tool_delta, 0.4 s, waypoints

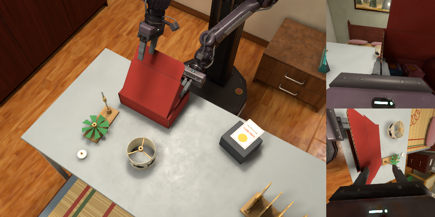R -82 927 774, -25 88 -40, -46 -47 -75, 68. L 46 1087 697, -51 5 -86, -86 -2 51, 2. Base. Camera 1205, -2 87 50, 100 2 0

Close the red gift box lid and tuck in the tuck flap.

R499465518500500500500 L500500500500500500498 B500501500
